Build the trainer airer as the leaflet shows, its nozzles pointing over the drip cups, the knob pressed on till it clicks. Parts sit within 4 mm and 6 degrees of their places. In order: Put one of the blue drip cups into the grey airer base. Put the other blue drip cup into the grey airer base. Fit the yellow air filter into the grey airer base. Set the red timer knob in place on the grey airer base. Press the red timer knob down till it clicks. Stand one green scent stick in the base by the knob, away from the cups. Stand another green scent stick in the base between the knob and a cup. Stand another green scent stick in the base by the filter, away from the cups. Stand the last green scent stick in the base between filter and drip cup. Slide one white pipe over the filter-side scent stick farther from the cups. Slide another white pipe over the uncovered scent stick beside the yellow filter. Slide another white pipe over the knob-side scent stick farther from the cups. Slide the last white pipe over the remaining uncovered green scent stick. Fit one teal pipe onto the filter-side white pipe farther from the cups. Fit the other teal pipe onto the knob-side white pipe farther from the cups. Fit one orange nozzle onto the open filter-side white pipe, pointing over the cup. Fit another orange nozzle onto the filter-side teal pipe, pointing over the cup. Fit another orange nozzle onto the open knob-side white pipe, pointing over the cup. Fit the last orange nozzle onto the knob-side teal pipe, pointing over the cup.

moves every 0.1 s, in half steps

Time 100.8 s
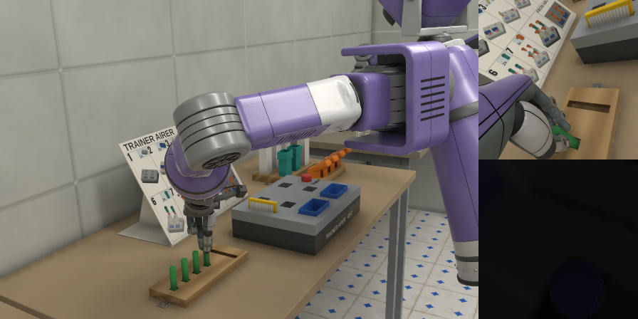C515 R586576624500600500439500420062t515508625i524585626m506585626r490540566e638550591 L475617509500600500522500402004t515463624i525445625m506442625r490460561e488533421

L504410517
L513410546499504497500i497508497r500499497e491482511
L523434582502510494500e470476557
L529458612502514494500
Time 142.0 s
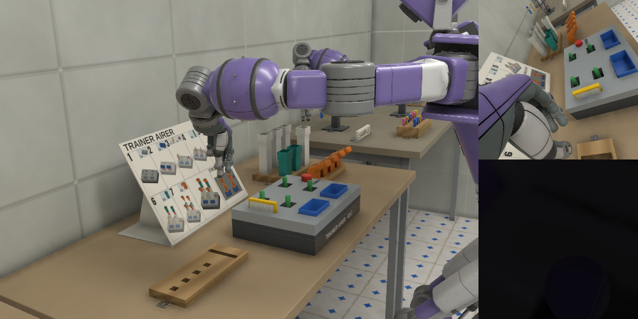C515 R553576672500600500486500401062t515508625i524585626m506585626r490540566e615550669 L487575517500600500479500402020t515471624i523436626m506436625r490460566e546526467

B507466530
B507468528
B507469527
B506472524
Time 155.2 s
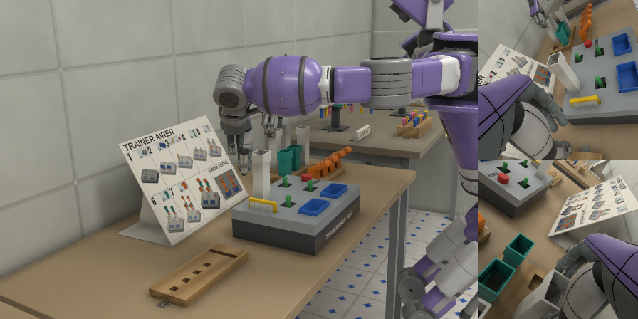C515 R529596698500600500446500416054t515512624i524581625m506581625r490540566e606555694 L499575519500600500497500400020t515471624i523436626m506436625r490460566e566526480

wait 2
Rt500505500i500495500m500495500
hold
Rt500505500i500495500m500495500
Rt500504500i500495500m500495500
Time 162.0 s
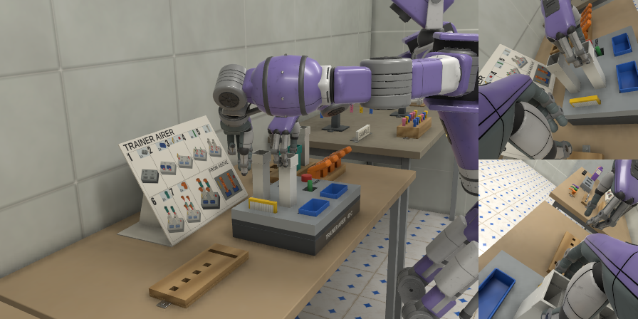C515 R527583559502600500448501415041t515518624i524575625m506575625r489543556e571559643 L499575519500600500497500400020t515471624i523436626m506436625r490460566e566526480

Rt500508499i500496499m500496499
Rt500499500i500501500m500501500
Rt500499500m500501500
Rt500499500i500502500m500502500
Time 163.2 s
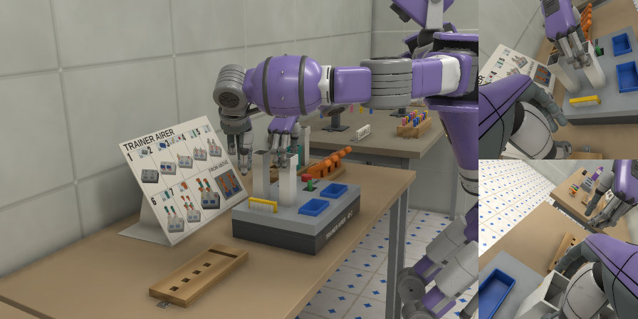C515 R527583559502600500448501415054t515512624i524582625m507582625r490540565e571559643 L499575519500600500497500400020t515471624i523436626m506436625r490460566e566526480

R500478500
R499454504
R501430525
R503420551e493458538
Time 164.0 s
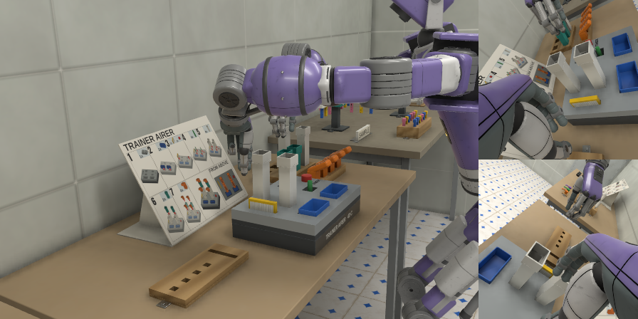C515 R529569586501600500447500415054t515512624i524582625m507582625r490540566e575553661 L499575519500600500497500400020t515471624i523436626m506436625r490460566e566526480

R509518629
R508518634
R508518634
R510516633
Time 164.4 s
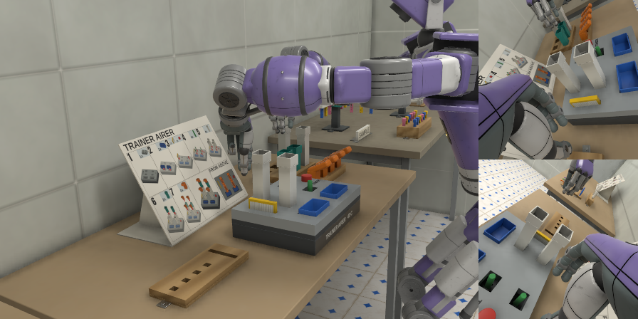C515 R531573613501600500448500415054t515512624i524582625m507582625r490540566e588556679 L499575519500600500497500400020t515471624i523436626m506436625r490460566e566526480

R511516629
R508516634503502501500
R508516632
R509516629e565484547
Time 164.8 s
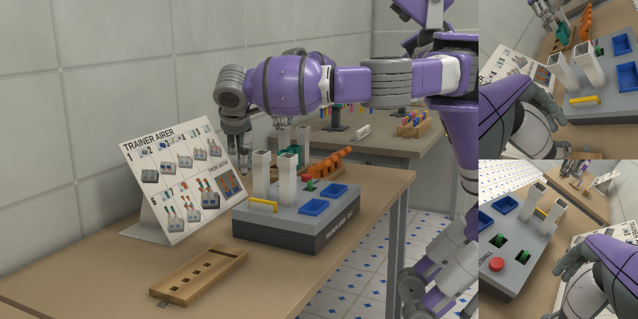C515 R533576640500600500447500415054t515512624i524582625m507582625r490540566e602556692 L499575519500600500497500400020t515471624i523436626m506436625r490460566e566526480

R510518631e559482540
R508516634500500500500e553484534
R508518632e541486525
R507514630
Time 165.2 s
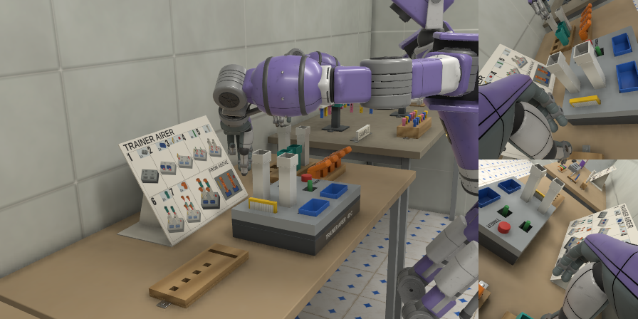C515 R535579668500600500447500415054t515512624i524582625m507582625r490540566e614553699 L499575519500600500497500400020t515471624i523436626m506436625r490460566e566526480

R509516629
R510518633
R510516633
R508514627
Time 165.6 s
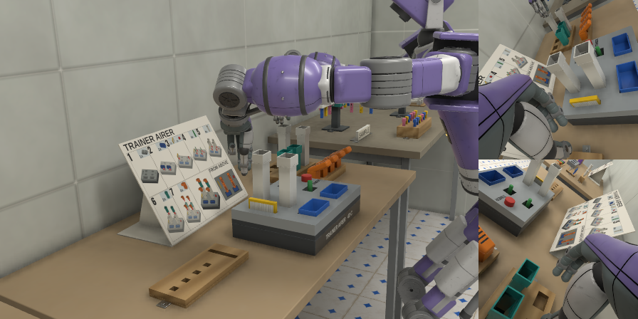C515 R537583695500600499447499415054t515512624i524582625m507582625r490540566e616550701 L499575519500600500497500400020t515471624i523436626m506436625r490460566e566526480

R507518617
R505522603
R502536566502502499500
R501548531
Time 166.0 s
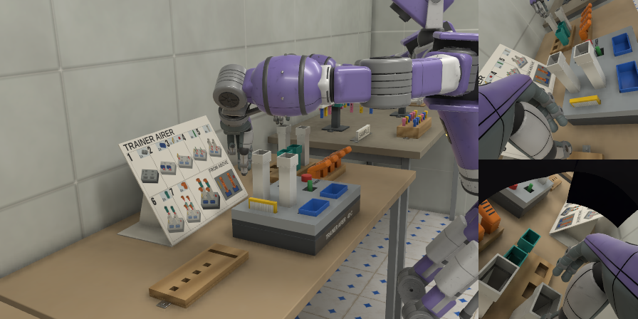C515 R538589713500600499446499416054t515512624i524582625m507582625r490540566e611547699 L499575519500600500497500400020t515471624i523436626m506436625r490460566e566526480

R499554509502500499500
R499544503
R498526501
hold
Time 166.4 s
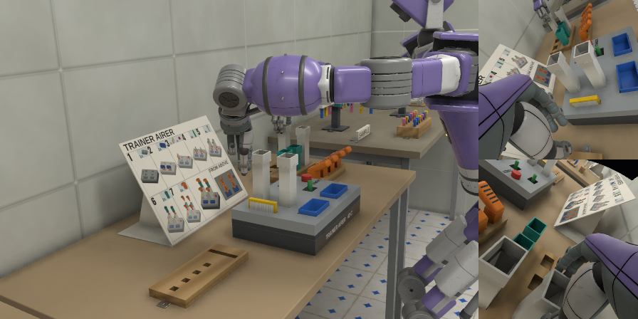C515 R538596714500600499446500416054t515512624i524582625m507582625r490540566e609550698 L499575519500600500497500400020t515471624i523436626m506436625r490460566e566526480

hold
R499500498
hold
hold
Rt500503500i500497500m500497500
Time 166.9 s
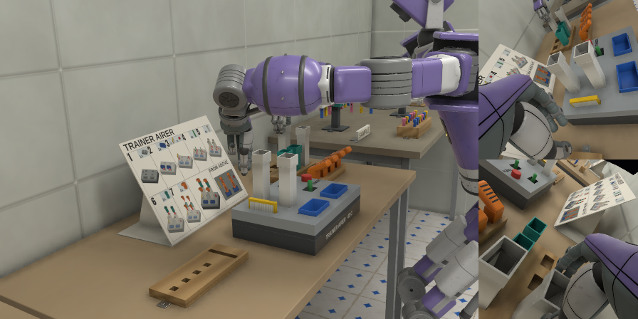C515 R538596714500600500446500416054t515512624i524581625m507582625r490540566e609550698 L499575519500600500497500400020t515471624i523436626m506436625r490460566e566526480

Rt500505500i500495500m500495500
Ri500495500m500495500
Rt500504500i500495500m500495500
Rt500504500i500495500m500495500
Rt500501500i500499500m500499500
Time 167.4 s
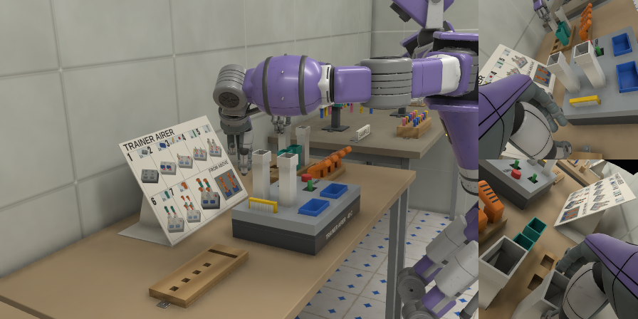C515 R538596714500600500446500416044t515516625i524575626m507575626r490540566e609550698 L499575519500600500497500400020t515471624i523436626m506436625r490460566e566526480

Rt501512498i499496499m500496498r500500499
Rt502523495i499490498m499491497r500500497
R500496500t503531492i499486497m499486496
R500478500t502529492m499486496r500500497
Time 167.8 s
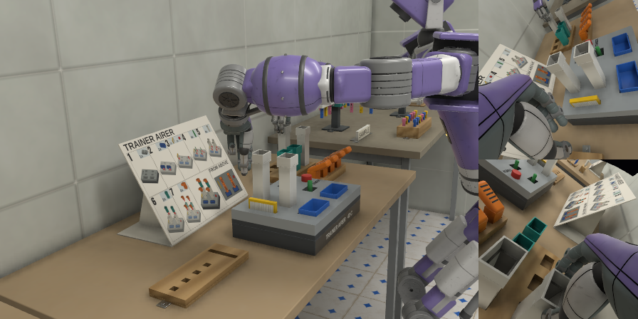C515 R538596714500600500446500416041t515519624i524575625m506575625r490540563e609550698 L499575519500600500497500400020t515471624i523436626m506436625r490460566e566526480

R500454500t502530492i498484497m500484496r500500497
R501422496
R501398489r500500497e504460513
R496386468e506460513
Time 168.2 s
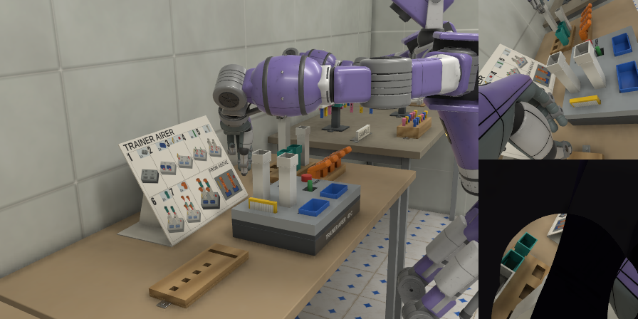C515 R538579712500600500446500416041t515518624i523575625m507575625r490540560e610545699 L499575519500600500497500400020t515471624i523436626m506436625r490460566e566526480

R495394443497500499500m499485495r500501497
R492420414496500499500
R490446394493500498500
R487472378r500501498
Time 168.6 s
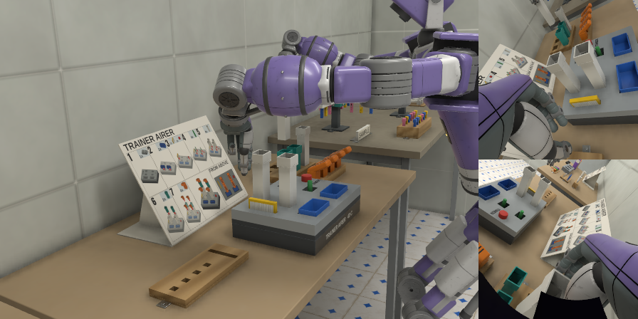C515 R536564694501600498446498416041t515518624i523575625m506574625r490541557e611542701 L499575519500600500497500400020t515471624i523436626m506436625r490460566e566526480

R487486372493500498500
R487494370493500498500e491516492
R486498374493500498500
R486498374494500500500
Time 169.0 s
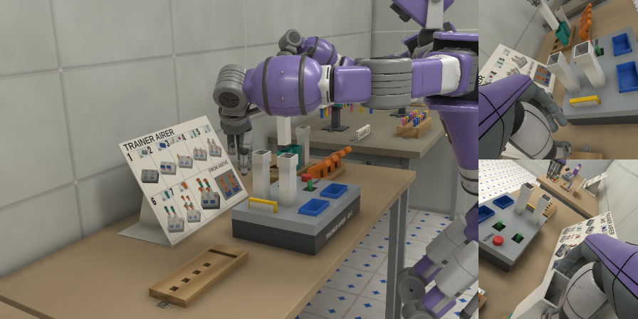C515 R534562667502600494446496416041t515518624i523575625m506574625r490542556e609546699 L499575519500600500497500400020t515471624i523436626m506436625r490460566e566526480

R486498374494500500500
R487498372493500498500
R486498374493500498500
R487496370493500498500
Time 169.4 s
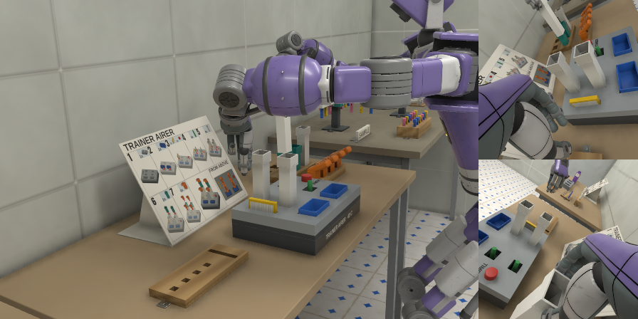C515 R531562641504599490446494416041t515518624i523575625m506574625r490542556e601550693 L499575519500600500497500400020t515471624i523436626m506436625r490460566e566526480

R488496374494500500500
R488496376494500500500e448506455
R486498376494500500500e447504450
R489504390496500499500e453506450
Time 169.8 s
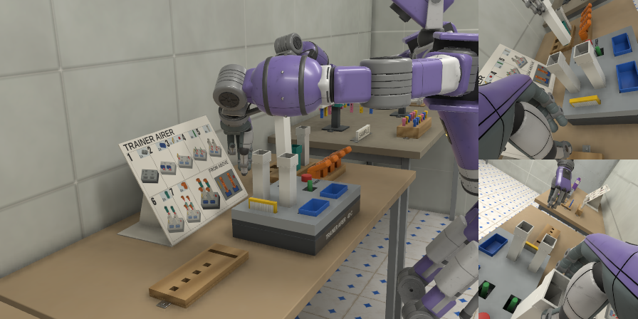C515 R528561615504599487446491416041t515518624i523575625m506574625r490542556e590551684 L499575519500600500497500400020t515471624i523436626m506436625r490460566e566526480

R490514409496500499500e465512456
R495528449
R498536480
R499526498
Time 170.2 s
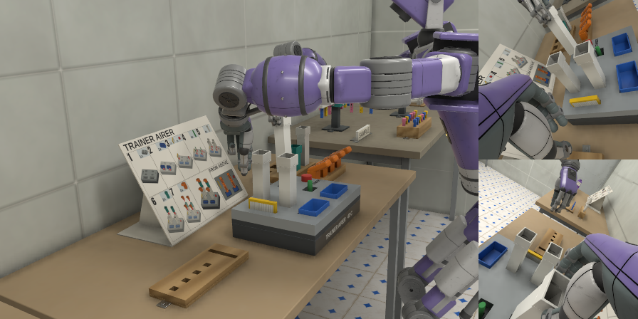C515 R527567605505599485446490416041t515518624i523575625m506574625r490542556e585554677 L499575519500600500497500400020t515471624i523436626m506436625r490460566e566526480

R500510500
Rt501530491r500501500
hold
R500502500
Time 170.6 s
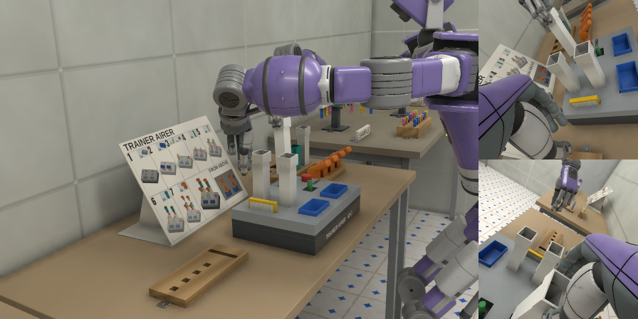C515 R527567605505599485446490416041t514519624i523575625m506575625r490543556e586555677 L499575519500600500497500400020t515471624i523436626m506436625r490460566e566526480

R500516500497498499500
R498532501497496499500
R498538501
R500534500
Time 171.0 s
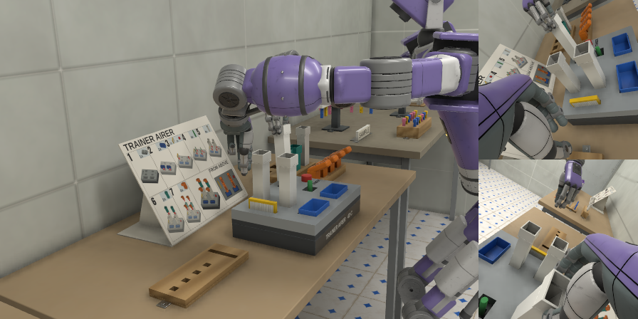C515 R527574605506599484447489416041t514519624i523574625m506575625r490543556e587558677 L499575519500600500497500400020t515471624i523436626m506436625r490460566e566526480

R500524500
R500516500
R499508503
R499504504
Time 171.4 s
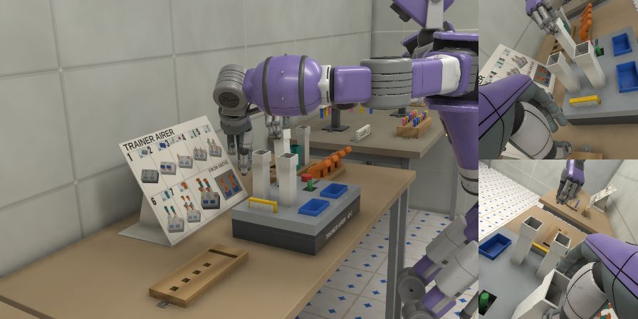C515 R527577605505599484447489416041t514519624i523574625m506575625r490543556e588560677 L499575519500600500497500400020t515471624i523436626m506436625r490460566e566526480

R500502506
R499502504
R502504493506500500500
R506510479514500504500
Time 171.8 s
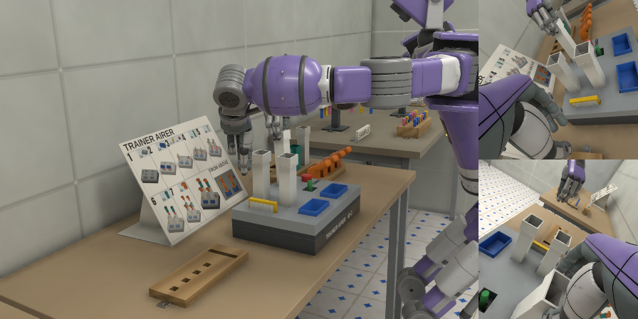C515 R527577605505599487447491415041t514519624i523575625m506575625r490543556e588560677 L499575519500600500497500400020t515471624i523436626m506436625r490460566e566526480

R511514467521500506500
R512518465521500508500
R509520476514498506500
R503522491
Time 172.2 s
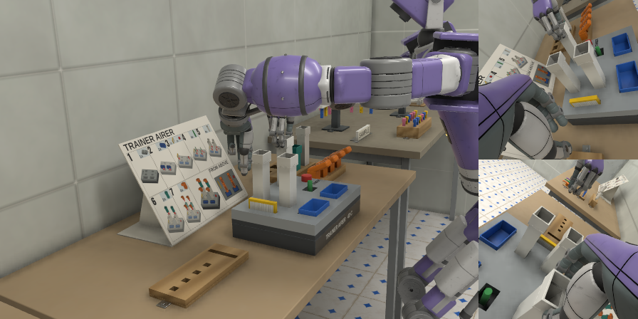C515 R529581600501600499448499415041t514519624i523575625m506575625r490543556e585559674 L499575519500600500497500400020t515471624i523436626m506436625r490460566e566526480

R502518499
R500512500
hold
hold
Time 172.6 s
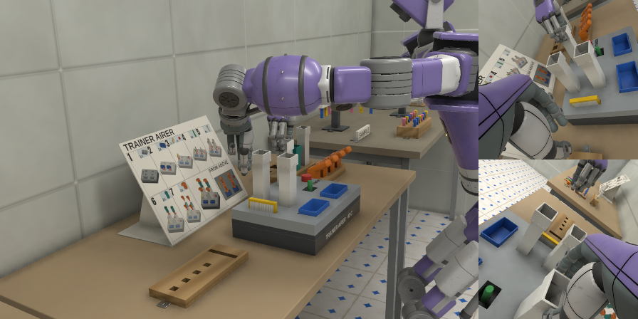C515 R529584600501600499448499414041t514518624i523575625m506575625r490543556e586560674 L499575519500600500497500400020t515471624i523436626m506436625r490460566e566526480

hold
Rt501516497i500492499m500492498
Rt500499500i500499500m500499500
Ri500501500m500501500
Rt500499500i500502500m500502500
Rt500499500i500503500m500503500
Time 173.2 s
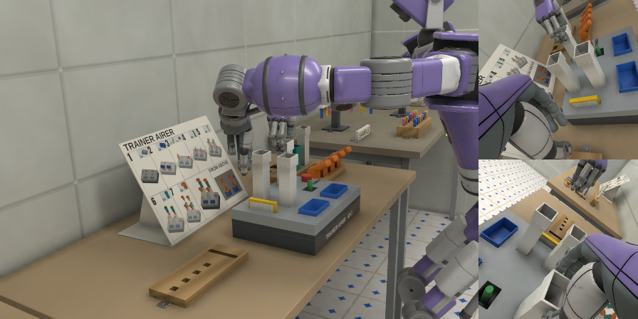C515 R529583600501600499448499414046t514516624i523577626m506577626r490543556e586560674 L499575519500600500497500400020t515471624i523436626m506436625r490460566e566526480

Rt500498500i500503500m500503500
Rt500495500i500505500m500505500r500499504
Rt501497500i500503500m500503500r500498506
Rr500497507
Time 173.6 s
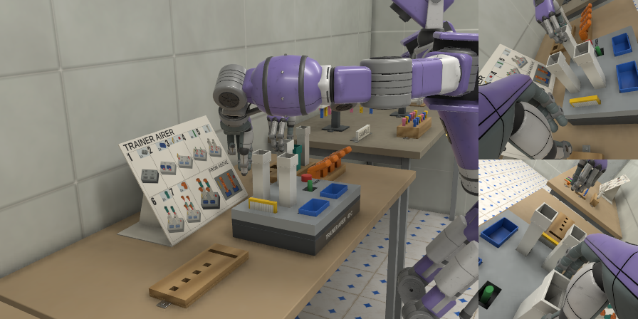C515 R529583600501600499448499414054t514512624i523581626m506581626r490541560e586560674 L499575519500600500497500400020t515471624i523436626m506436625r490460566e566526480

Rr500499505
Rr500499504
hold
R500488500r500500502
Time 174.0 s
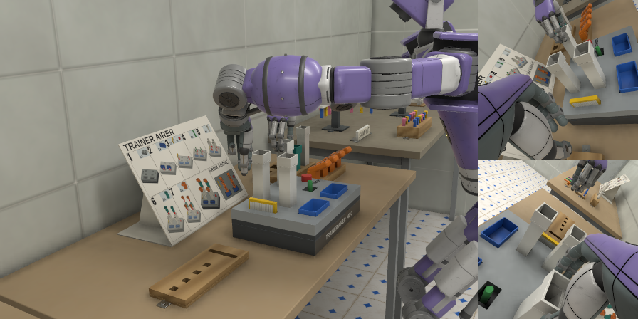C515 R529583600501600499448499414054t515512624i523581626m506581626r490540565e586560674 L499575519500600500497500400020t515471624i523436626m506436625r490460566e566526480

R500468500
R503442510
R508422531
R515434562
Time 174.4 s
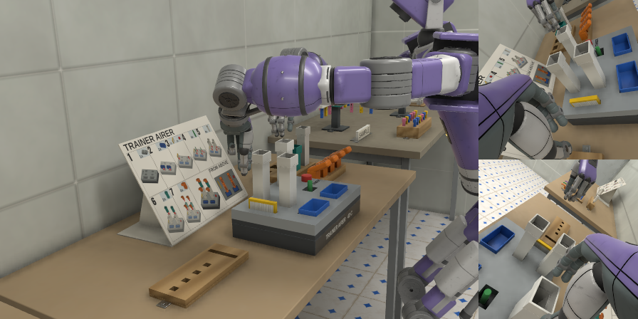C515 R530571604500600499448499414054t515512624i523581626m506581626r490540566e584556675 L499575519500600500497500400020t515471624i523436626m506436625r490460566e566526480

R524470595
R530506616502502499500
R530520623e581498573
R529522621e586492567
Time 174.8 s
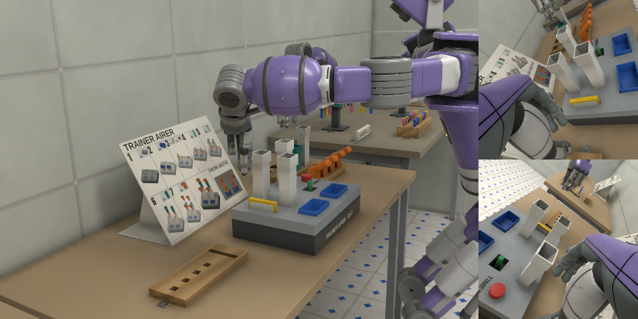C515 R536571627500600499447499415054t515512624i523581626m506581626r490540566e597554688 L499575519500600500497500400020t515471624i523436626m506436625r490460566e566526480

R531522625
R532522622
R529522621
R530522623
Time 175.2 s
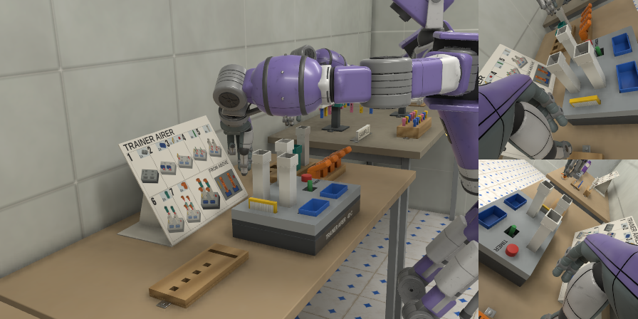C515 R542576652500600499447499415054t515512624i523581626m506581626r490540566e615552699 L499575519500600500497500400020t515471624i523436626m506436625r490460566e566526480

R531522620
R530522623
R529520621
R530520623
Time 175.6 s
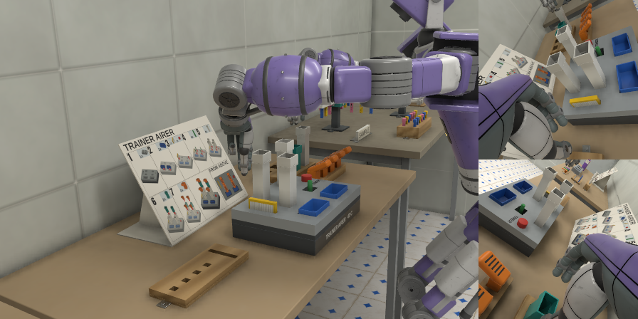C515 R549580677500600499447499415054t515512624i523581626m506581626r490540566e628548704 L499575519500600500497500400020t515471624i523436626m506436625r490460566e566526480

R530522623
R530524616
R526524603e516486505
R519532574502500499500
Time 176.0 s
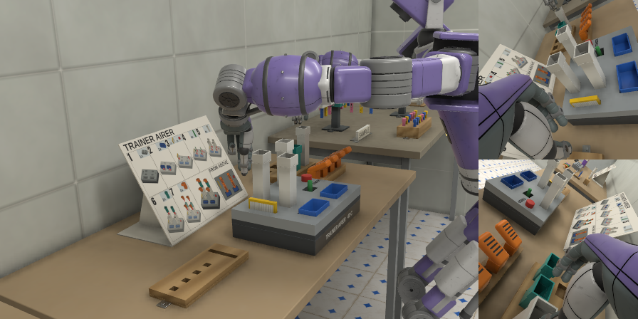C515 R554585700500600499447499415054t515512624i523581626m506581626r490540566e634545706 L499575519500600500497500400020t515471624i523436626m506436625r490460566e566526480

R511544541
R504552513
R499550503
R498536501
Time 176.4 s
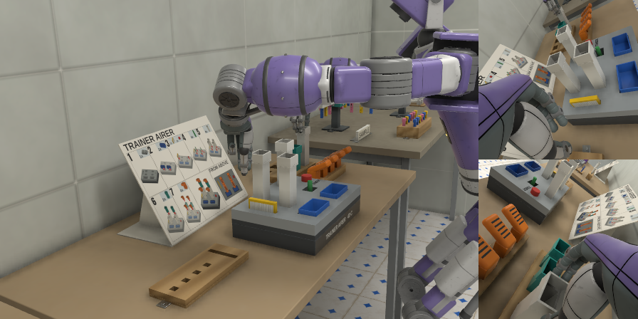C515 R555595703500600499447500415054t515512624i523581626m506581626r490540566e635547706 L499575519500600500497500400020t515471624i523436626m506436625r490460566e566526480

R500518500
hold
hold
hold
Rt500505500i500495500m500495500
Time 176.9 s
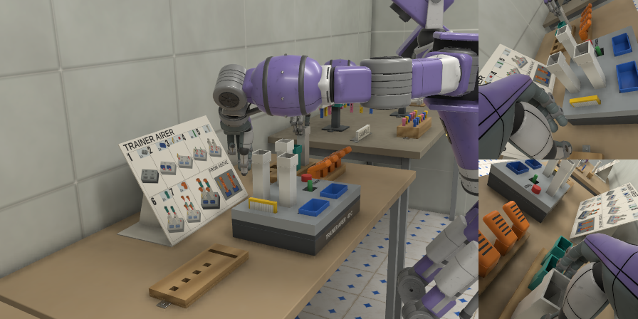C515 R555596703500600500447500415054t515512624i523581626m506581626r490540566e635548705 L499575519500600500497500400020t515471624i523436626m506436625r490460566e566526480

hold
Rt500505500i500495500m500495500
Rt500504500i500495500m500495500
Rt500499500i500498500m500494500
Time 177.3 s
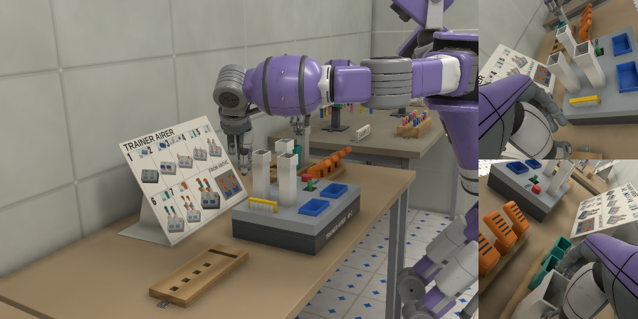C515 R555596703500600500447500415045t515516624i523575626m506575626r490540566e635548705 L499575519500600500497500400020t515471624i523436626m506436625r490460566e566526480

Rt500505499i500497499m500497499
Rt501518497i499493498m500494497r500500498
Rt502530493i499488497m500490496r500500497
R500488500t503531492i499486497m500487495
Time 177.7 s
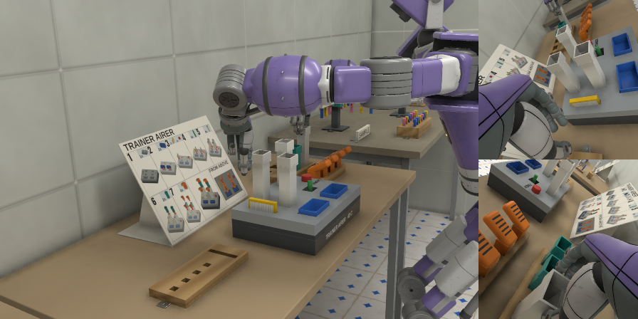C515 R555596703500600500447500415042t515518624i523574625m506575625r490540564e635548705 L499575519500600500497500400020t515471624i523436626m506436625r490460566e566526480

R500466500t503530492i499485497m499485496r500500497
R500432500i499484497r500500497
R499400498
R505382488r500500497
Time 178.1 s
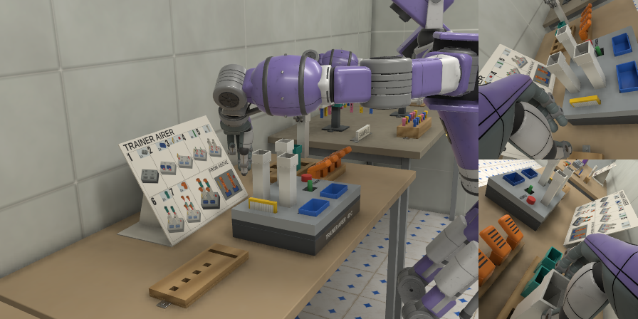C515 R555580703500600500447500415041t515518624i524574625m506574625r490540561e634545706 L499575519500600500497500400020t515471624i523436626m506436625r490460566e566526480

R511378467
R520402437497500499500
R531442406496500499500r500501498
R533474383495500497500e542474506
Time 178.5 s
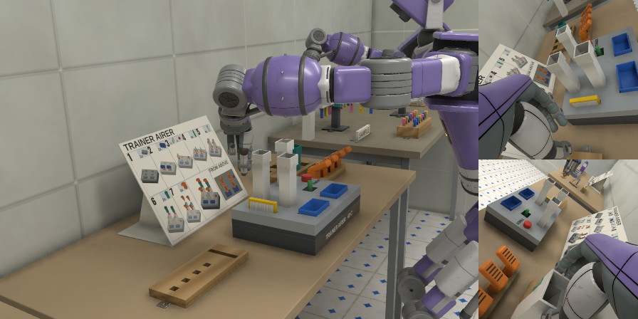C515 R560563688500600499447499415041t515518624i524574625m506574625r490541558e638539707 L499575519500600500497500400020t515471624i523436626m506436625r490460566e566526480

R525490371493500498500e524482503
R508496365493500498500t503530492r500501498
R493500364493500498500
R478500371491500499500
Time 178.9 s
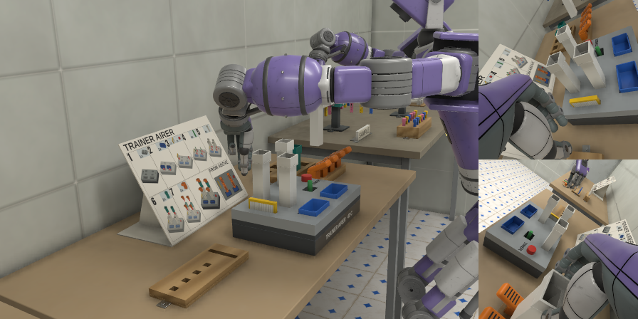C515 R561562661502600495447497415041t515518624i524574625m506574625r490542556e637539707 L499575519500600500497500400020t515471624i523436626m506436625r490460566e566526480

R470500369491500499500
R466498370493500498500
R463496369494500500500e399532465
R464496373494500500500
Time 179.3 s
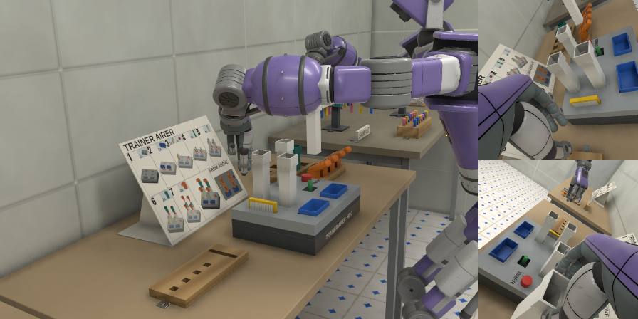C515 R554562634503600491447494415041t515518624i524574625m506574625r490542556e618547702 L499575519500600500497500400020t515471624i523436626m506436625r490460566e566526480

R466498370494500500500
R466498372494500500500
R466496370494500500500
R468500378493502498500
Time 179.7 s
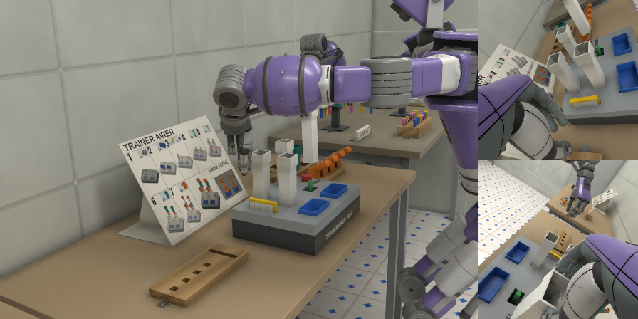C515 R547561608505599487447492416041t515518624i524574625m506574625r490542556e597551689 L499575519500600500497500400020t515471624i523436626m506436625r490460566e566525480

R473508393
R479520425496500499500
R488534462
R496534489
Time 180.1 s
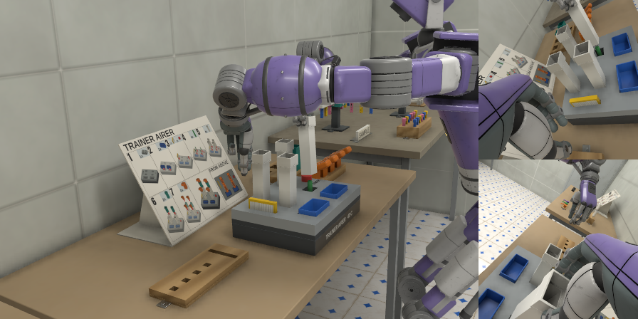C515 R543566594506599485447491416041t515518624i524574625m506574625r490542556e587554679 L499575519500600500497500400020t515471624i523436626m506436625r490460566e566525480

R500520500
hold
hold
hold
R501516502
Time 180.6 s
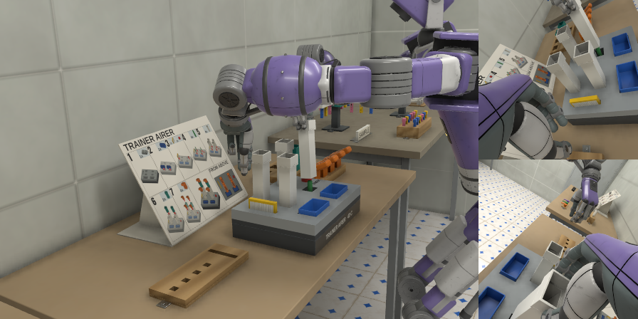C515 R543568594505599485447490416041t515518624i524574625m506574625r490542556e588556679 L499575519500600500497500400020t515471624i523436626m506436625r490460566e566526480

R502532499499500498500
R502538499
R500532500
R498524501e506504505
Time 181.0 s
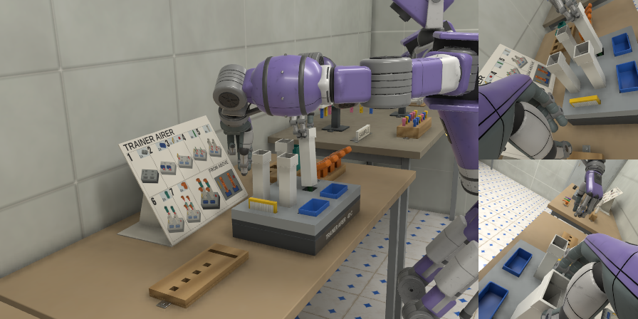C515 R543574594506599485447490416041t515518624i524574625m506574625r490542556e590560679 L499575519500600500497500400020t515471624i523436626m506436625r490460566e566526480

R500516500
R499506503
R499502504
R498502507
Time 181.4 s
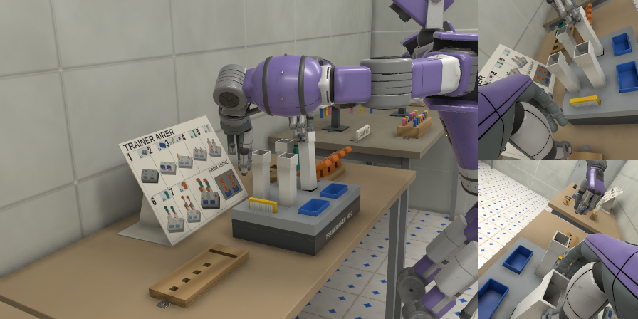C515 R543576595506599485447490416041t515518624i524574625m506574625r490542556e591560680 L499575519500600500497500400020t515471624i523436626m506436625r490460566e566526480

R499502504502500499500
R502506493507500502500
R506510479514500504500
R511514467519500507500
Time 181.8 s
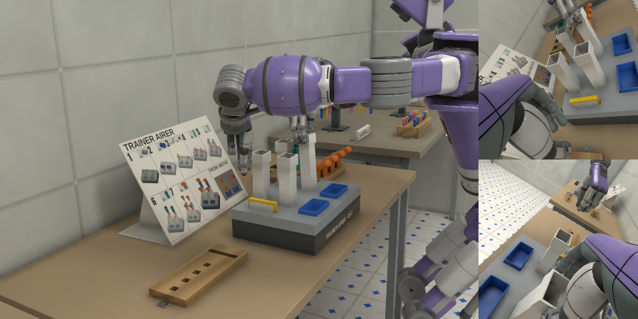C515 R544578594505599490447494416041t515518624i524574625m506574625r490542556e589559679 L499575519500600500497500400020t515471624i523436626m506436625r490460566e566526480

R512516465521500508500
R509520476514500506500
R503520491
R500518500
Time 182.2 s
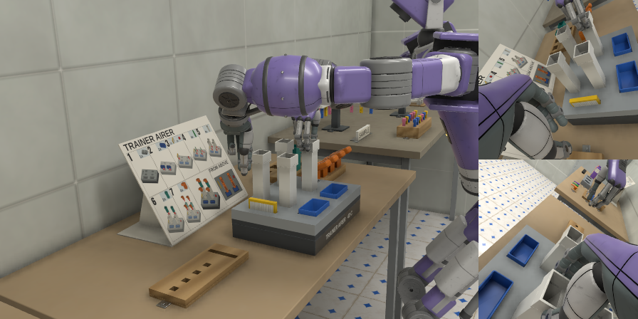C515 R545582589501600500447501415041t515518624i524574625m506574625r490542556e585559674 L499575519500600500497500400020t515471624i523436626m506436625r490460566e566526480

R498512501
hold
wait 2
Rt501516497i499492499m500493498
Rt500499500i500499500m500499500
